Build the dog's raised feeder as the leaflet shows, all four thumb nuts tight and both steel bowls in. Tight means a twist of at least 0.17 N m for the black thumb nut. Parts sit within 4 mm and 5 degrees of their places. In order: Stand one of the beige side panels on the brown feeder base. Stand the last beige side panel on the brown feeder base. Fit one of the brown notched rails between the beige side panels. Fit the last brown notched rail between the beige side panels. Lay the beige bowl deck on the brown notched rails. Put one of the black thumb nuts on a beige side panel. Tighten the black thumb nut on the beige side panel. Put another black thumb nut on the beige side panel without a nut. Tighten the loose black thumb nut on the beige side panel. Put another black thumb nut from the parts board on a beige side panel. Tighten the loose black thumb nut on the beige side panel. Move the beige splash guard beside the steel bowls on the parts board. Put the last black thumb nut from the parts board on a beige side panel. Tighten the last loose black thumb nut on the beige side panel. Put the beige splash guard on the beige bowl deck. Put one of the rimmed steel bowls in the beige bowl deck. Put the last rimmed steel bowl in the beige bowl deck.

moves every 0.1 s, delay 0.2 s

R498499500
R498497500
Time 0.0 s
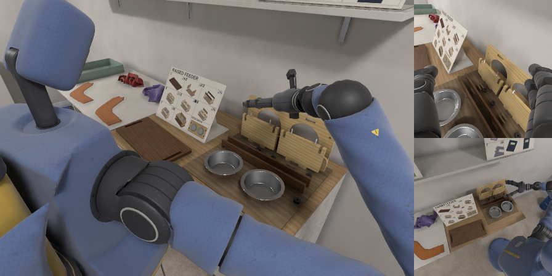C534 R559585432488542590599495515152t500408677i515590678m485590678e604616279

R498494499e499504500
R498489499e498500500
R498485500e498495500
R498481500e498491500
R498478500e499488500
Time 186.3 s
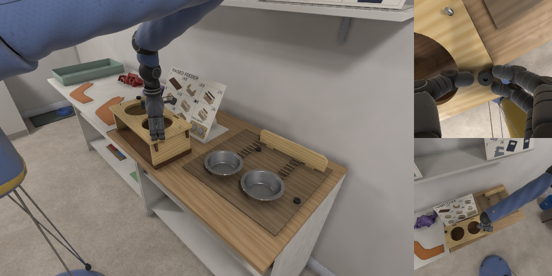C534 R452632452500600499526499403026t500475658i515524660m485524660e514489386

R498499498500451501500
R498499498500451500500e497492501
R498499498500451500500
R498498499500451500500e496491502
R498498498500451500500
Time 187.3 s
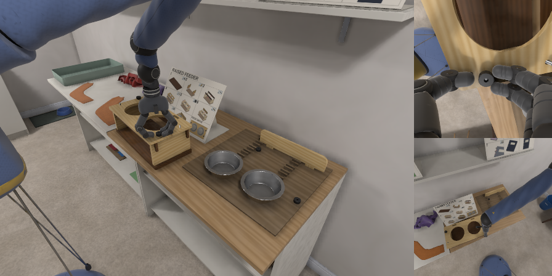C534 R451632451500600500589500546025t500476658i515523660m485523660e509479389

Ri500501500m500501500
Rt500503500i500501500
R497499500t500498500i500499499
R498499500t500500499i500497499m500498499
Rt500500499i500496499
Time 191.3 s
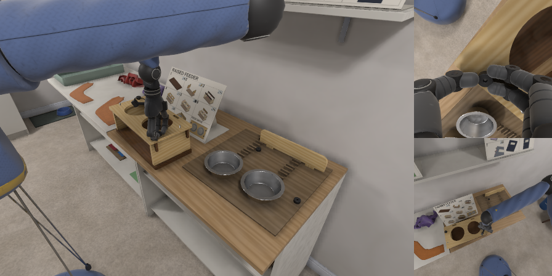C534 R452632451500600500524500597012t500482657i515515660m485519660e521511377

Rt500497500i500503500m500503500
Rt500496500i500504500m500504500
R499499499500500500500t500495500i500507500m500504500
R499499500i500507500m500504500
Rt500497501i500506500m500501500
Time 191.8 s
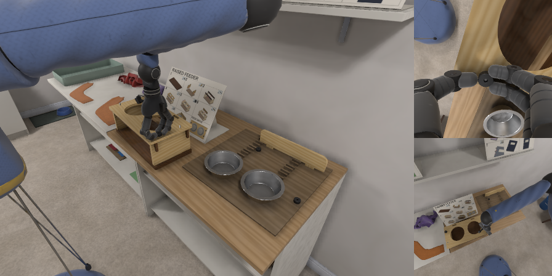C534 R452632451500600500552500586018t500479658i515518660m485522660e520506379

Ri500502500
hold
R498498500i500499500
hold
Ri500499500
hold
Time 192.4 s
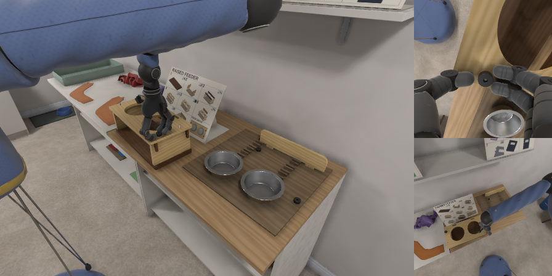C534 R452632451500600500552500586027t500475659i515524660m485524660e520506379

hold
R499499499500480500500
R499499499500460500500e499495500
R500499499500451500500
R500498500500451500500
R500499500500451500500e500495498
R500498500500451500500
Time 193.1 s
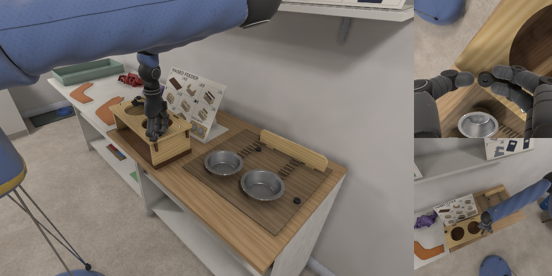C534 R452632450500600500508500600027t500475659i515524660m485524660e520504379

R500499500500451500500e498493501
R500499501500451500500
R500498502500451500500
R500499501500451500500e498494501
R499499501500451500500
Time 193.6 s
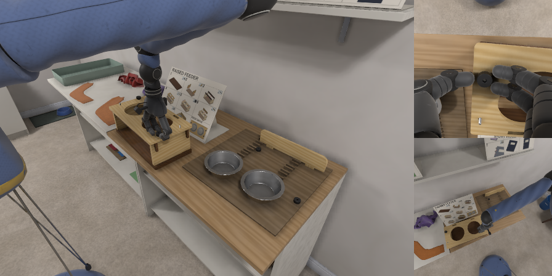C534 R453632451500600500427500568026t500475659i515524660m485524660e519501380

R498498501500451500500
R499498501500451500500e498492501
R499499501500451500500
R498499502500451500500
R497499501500451500500e498493502
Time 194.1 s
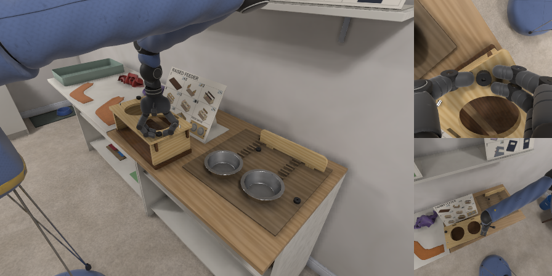C534 R453632451500600499401500485026t500475659i515524660m485524660e518497381

R498498501500451500500
R498498501500451500500
R497499501500451500500e498493502
R497499500500451500500
R497498500500451500500e497491502
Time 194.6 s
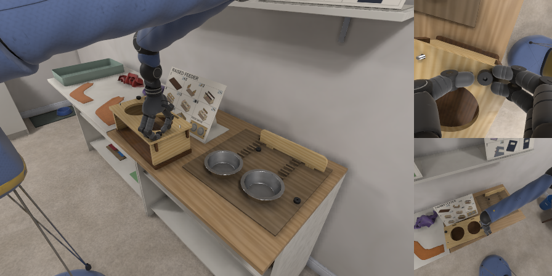C534 R453632452500600499451499413026t500475659i515524660m485524660e516493384

R496498500500451500500
R497498499500451500500e497493502
R497499498500451500500
R497499499500451500500e498493501
R497499499500451500500
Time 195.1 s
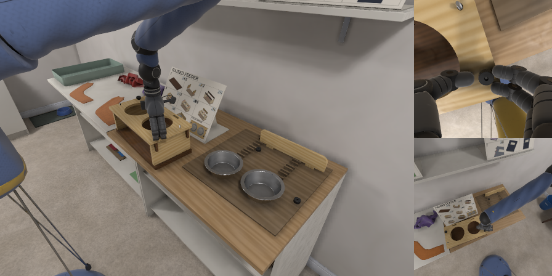C534 R452632452500600499538499408026t500475659i515524660m485524660e513488386

R498498499500451500500e497491501
R498499498500451501500
R498499498500451501500e497491500
R499498498500451500500
R499498498500452500500
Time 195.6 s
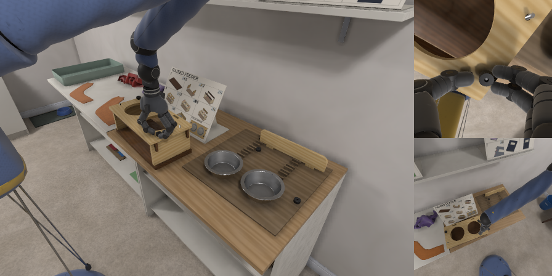C534 R451632452500600500596500473026t500475659i515524660m485524660e511483388

R499499498500452500500t500502500i500497500m500497500
R499499499500463500500t500505500i500495500m500495500e502502498
R499498499500478500500i500495500m500495500e507511494
R499498499500490500500t500504500i500495500m500499500
Rt500503500i500495500m500501500e505508495
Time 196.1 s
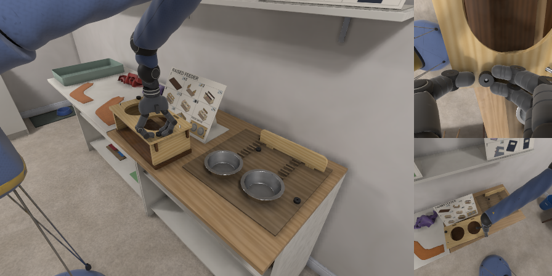C534 R451632451500600500585500553023t500477659i515521660m485522660e510480388

R498499500t500503500i500500499
Rt500503500
R498499500500501500500t500504500
R498499500500516500500t500500499i500498500m500498499e510522492
R498499501500536499500t500503497i500494498m500494497
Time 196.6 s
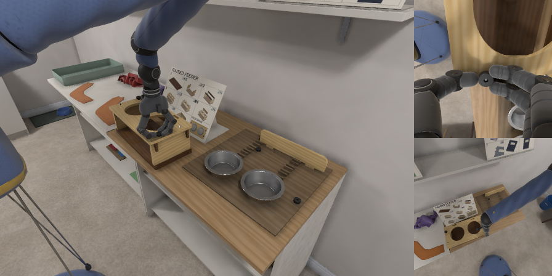C534 R451632451500600500580500560016t500482659i515519660m485522661e511483387

R499499501500547499500t500507495i500491497m500490496
R498499501500550500500t500511493i500489495m500488494
R498498501500550500500t500512492i500489494m500488494
R498498501500549499500t500512493i500490495e505510496
R498498501500550499500t500513493i500489495m500488495
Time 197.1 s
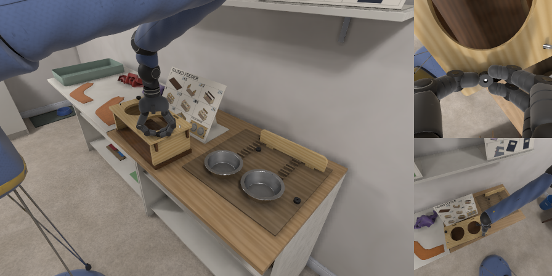C534 R451633452500600499600500503011t500484657i515516659m485519660e515491385

R499497501500550500500e504508495
R499497500501550500500
R499498500501549499500m500487494
R499498500500549499500e503508497
R499498500500550500500
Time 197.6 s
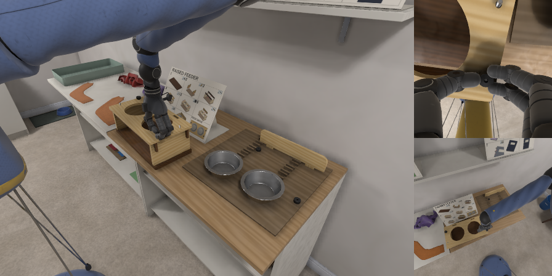C534 R452632452500600500564500423010t500485657i515516660m485519660e517496383

R499498499500550500500
R500498499500549499500e503507496
R499498499500550499500
R499498499500550499500
R499498499500548500500e503508495
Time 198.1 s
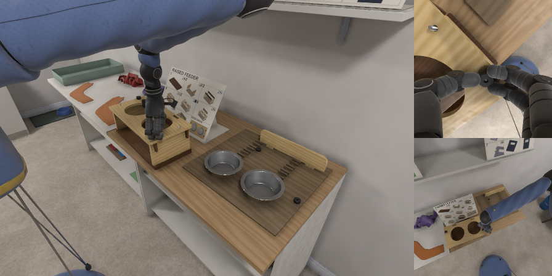C534 R453633452500600499479499402010t500484657i515515660m485519660e518500381

R499498499500547500500e501499497
R499497499500546499500e500498499
R498497499500547499500e501502498
R498498499500548499500
R498497499501541500500
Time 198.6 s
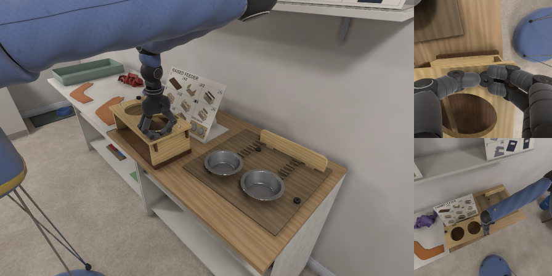C534 R453633452500600499411500454010t500484657i515515660m485519660e519501380

R498497500501529500500e502505495
R498498501500516500500
hold
R498497502500502500500
hold
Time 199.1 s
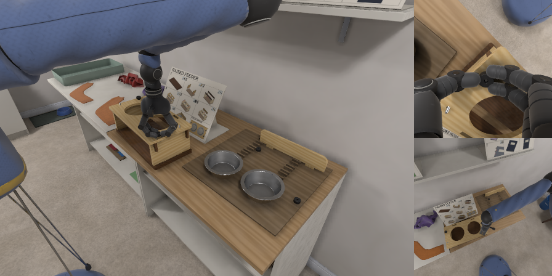C534 R453633451500600500401500514010t500484658i515514659m485519660e520504379

hold
R498497501500515499500
R498497500500530499500
R498497501500536500500e501505498
R498497501500536500500
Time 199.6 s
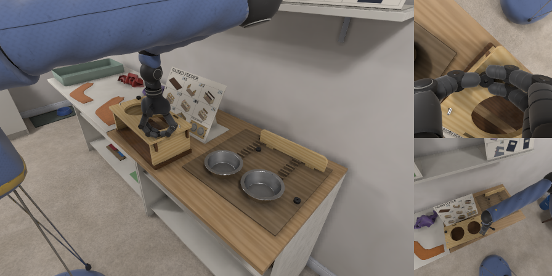C534 R453633451500600500403500523009t500484658i515513659m485519660e520504379

R498498501500532500500
R499498501500525500500
R499498502500515500500i500497497m500484493
Rt500514492i500497497m500483492
hold
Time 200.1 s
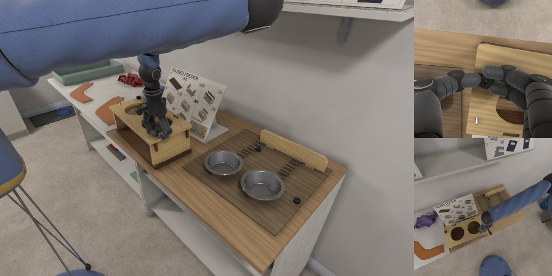C534 R453632450500600500430500572008t500485658i515509658m485521660e521507378

hold
Rt500507497i500499500m500491497
Rt500499500i500501500m500499500
Rt500498500i500502500m500501500
Rt500497500i500503500m500502500
Rt500497500i500505500m500503500
Rt500492502i500513501m500508500
Rt500491500i500516501m500509499
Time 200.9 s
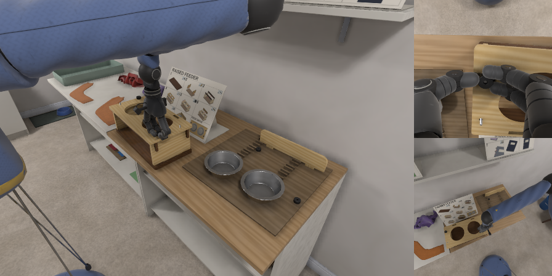C534 R452633450500600500434500575011t500482658i515508657m485522660e521507378

Rt500493500i500519502m500505499
Ri500512502m500498500
Ri500503502m500495500
R499498499i500498501
hold
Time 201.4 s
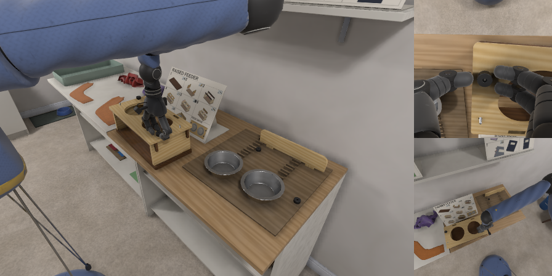C534 R453632451500600500434500575033t500473658i515528659m485530660e521507378

hold
hold
R499499501499480500500m500499500e500495500
R499499501499460500500t500505498i500496498m500496498
R499498501500451500500t500501500i500499500m500499500e499493500
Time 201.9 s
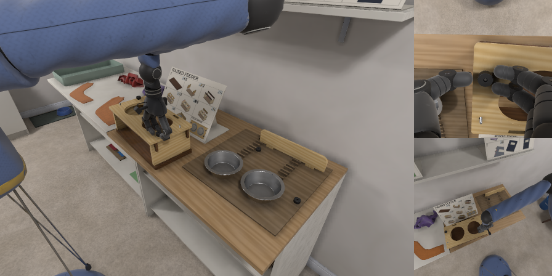C534 R453632451500600500434500575031t500472658i515526660m485526660e521507378

R499498501500450500500t500506498i500495499m500495499
R499498502500450500500t500499501i500501501m500501501e499494501
R498499502500450500500t500503499i500497499m500497499
R498499501500452500500t500500501i500499501m500499501e498494502
R498499500500463500500t500504501i500496501m500496501
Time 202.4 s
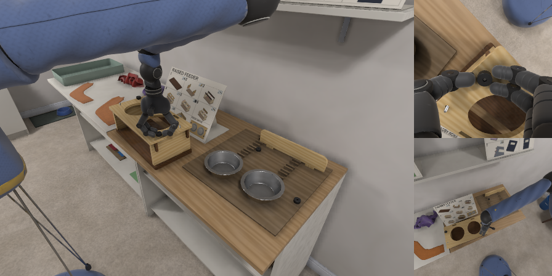C534 R453632452500600499400500502023t500477657i515522659m485522659e520503380

R498498501500478500500i500496501m500496501
R499498500500490500500t500504500i500495500m500496500
Rt500503500i500495500m500495500
Rt500498500i500495500m500495500
Rt500503498i500497498m500497498
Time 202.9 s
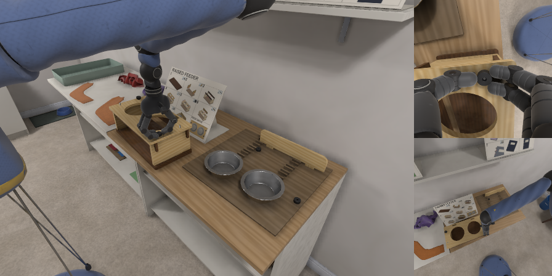C534 R453632452500600499414500448016t500480659i515519660m485518660e519501381

R499499500500501500500t500509495i500494496m500493496
R499499500500516500500t500515491i500490493m500489493
R500499499500535499500t500513492i500490494e502505497
R499498499500546499500t500514493i500488494m500486493
R498498499501549499500e503507495
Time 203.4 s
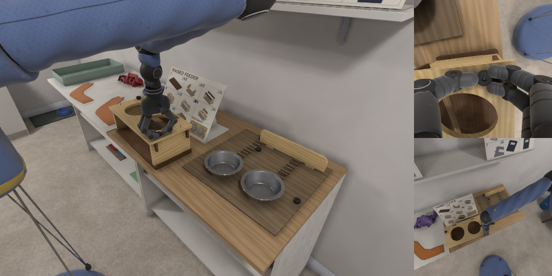C534 R453632452500600499411499455013t500481657i515516660m485517660e519501380

R498498499501549500500i500490495m500485493
R498498500500549500500i500493496m500484492
R498498500500548500500e501507498
R498498501500540500500t500513493m500481491
R498498501500530500500t500513494i500498499
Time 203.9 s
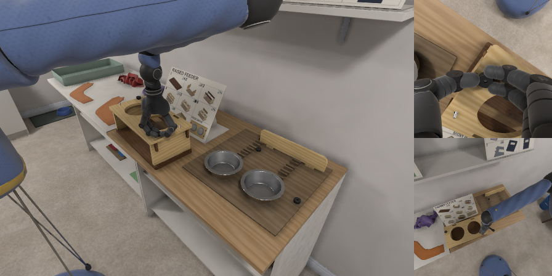C534 R453632451500600500408500539008t500483657i515510658m485519660e520505378

R499498501500517500500
R499499501500507500500
Rt500513493i500501500m500479489
hold
Rt500511494m500483491
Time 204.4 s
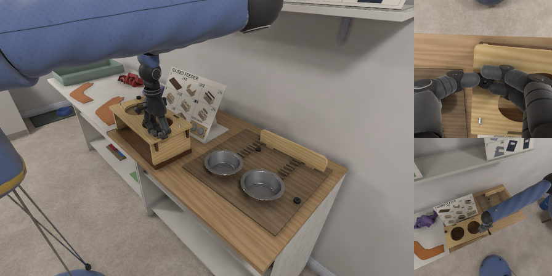C534 R453632450500600500434500575007t500483657i515506657m485520661e521507378

Rt500504498m500493497
Rt500499500m500500501
Rt500498500i500502500m500501500
Rt500497500i500504500m500502500
Rt500496500i500506500m500503499
R500498501t500490501i500514501m500508499
Rt500493501i500518502m500508499
Ri500522503m500503500
Rm500498499
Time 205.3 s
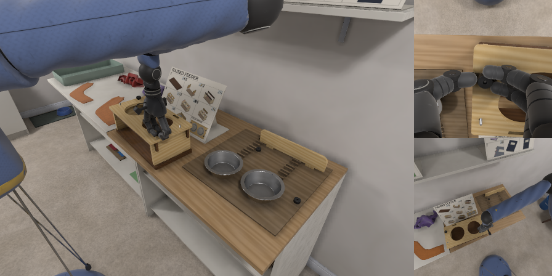C534 R453632450500600500434500575018t500477658i515511657m485525661e521507378

Ri500504501
Ri500497501
Ri500495500
Rm500499500
Ri500498500
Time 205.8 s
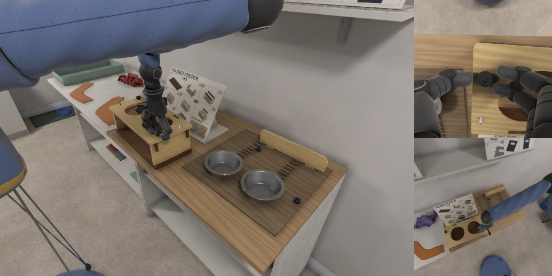C534 R453632451500600500434500575033t500473659i515529660m485527660e521507378

R499497500t500495500i500504500m500504500
R501486499500498500500
R504473497500495500500
R515468492500487500500e504478475
R528471487500477500500
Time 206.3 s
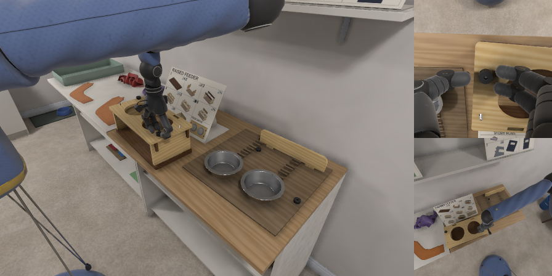C534 R454629451500600500433500574038t500469659i515529660m485529660e521506377

R541478483499471500500
R548485480499469500500
R553493478499470499500e509498450
R554498477500471499500e507502451
R555502476500472499500e506505451
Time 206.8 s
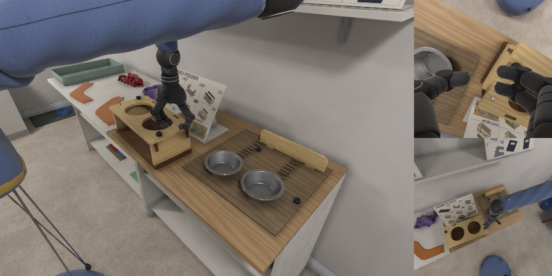C534 R473617442500600500407500537040t500468659i515530660m485530660e525498357

R555505476500473499500e504507455
R556508476500474499500e503510458
R556510476499475499500e502511464
R556512476500476499500e501512466
R555513477500477499500e500510470
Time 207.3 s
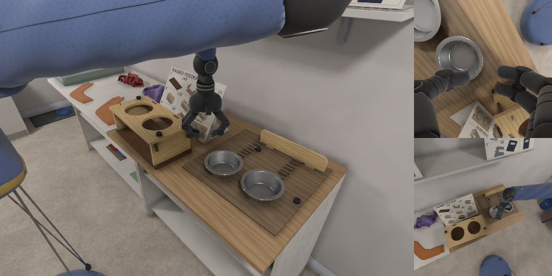C534 R503620430499600500401499487040t500468659i515530660m485530660e527500332

R555514476500477499500e499508475
R554514477500477498500
R554515477500476498500
R554516477500475499500
R555517476500475499500e500507490
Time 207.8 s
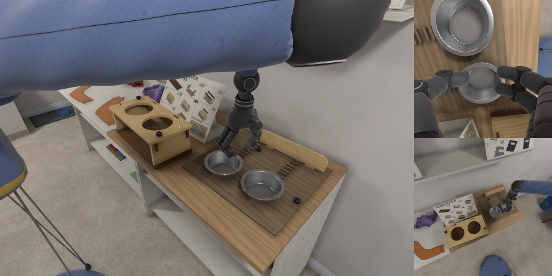C534 R533628417499600499415499447040t500468659i515530660m485530660e527504317

R555516477501474499500e500505494
R553515478501473498500e501508498
R551516478500472498500e501516496
R548514479500471498500e502523499
R545513481500470499500e502520502
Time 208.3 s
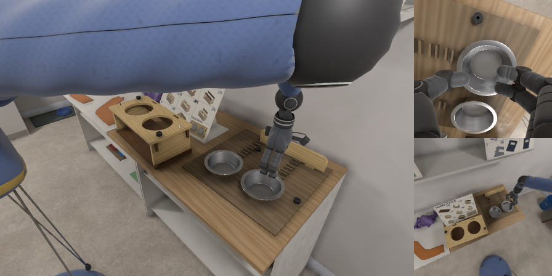C534 R563638405499600499449499414040t500468659i515530660m485530660e527508311

R537519485500473499500e502511509
R527528489500478499500
R515530494500486499500
R505525498e503521506
R498515500501499498500
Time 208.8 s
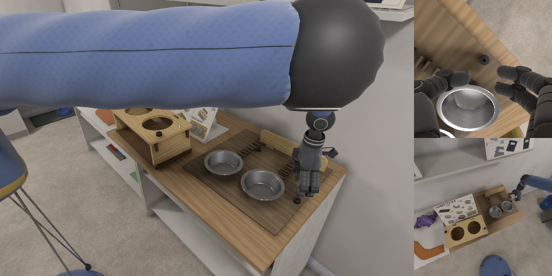C534 R583650396499600499494499400040t500468659i515530660m485530660e528516314

R498505499
R498499501
hold
hold
hold
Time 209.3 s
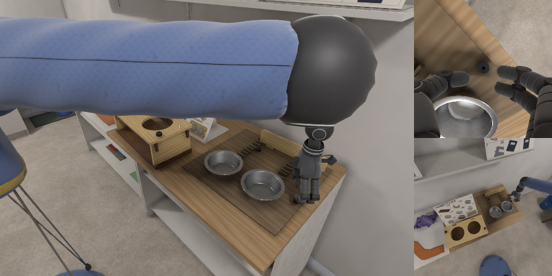C534 R584656396500600500496500400040t500468659i515530660m485530660e528521314

R499506500
R499514500
R498520500
R499520501
R499518500500499500500
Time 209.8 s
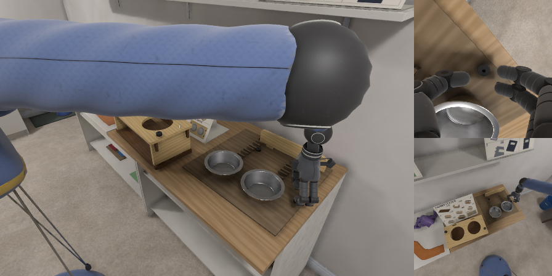C534 R584660396500600500496500400040t500468659i515530660m485530660e529522315

R499513500
R498506500
hold
hold
Rt500507500i500496500m500496500
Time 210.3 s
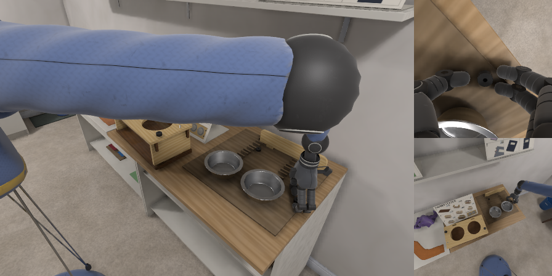C534 R584668397500600500497500400040t500468659i515530660m485530660e529526319

Rt500508500i500495500m500495500
hold
Ri500495500m500495500
Ri500495500m500495500
Rt500501500i500495500m500495500
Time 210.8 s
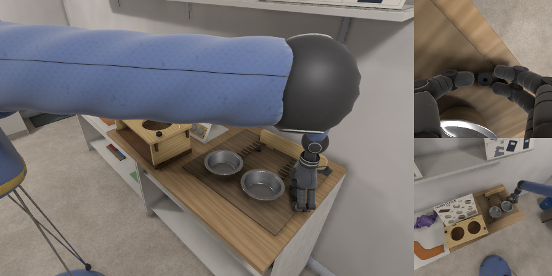C534 R584668397500600500497500400028t500475659i515526660m485526660e529526318

Rt500502500i500495500m500495500
Rt500503500i500495500m500495500
Rt500504500i500495500m500495500
Rt500504499i500495500m500495500
Rt500504499i500495500m500495500
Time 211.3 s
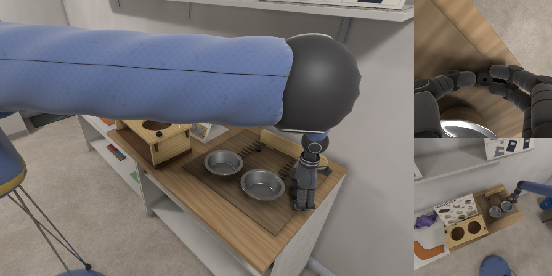C534 R584668396500600500497500400018t500478659i515519660m485518660e529526318

Rt500500499i500499500m500499500
Rt500504497i500497498m500497498
Rt500507495i500495496m500495496
Rt500508495i500494496m500494496
Rt500509497i500493497m500493497
hold
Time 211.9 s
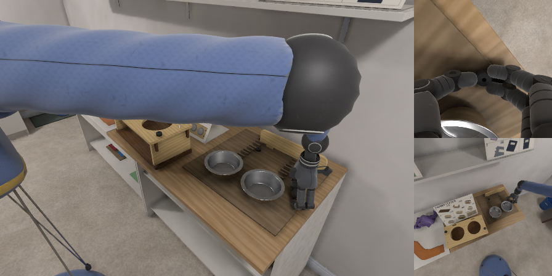C534 R584668396500600500497500400013t500480658i515516660m485515660e529526318

hold
Rt500507497
hold
hold
R499498499
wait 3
R498484500
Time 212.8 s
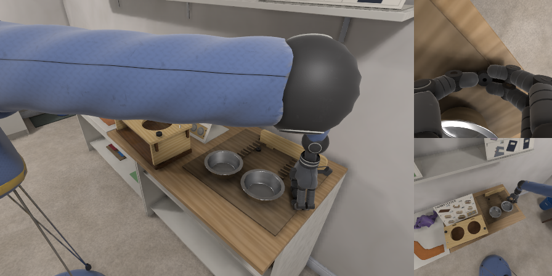C534 R584668396500600500497500400012t500481658i515516660m485515660e529526318

R496469502500499500500
R487456508500492500500
R476452514500485500500
R464456522500480500500e499479500
R455464528499477500500
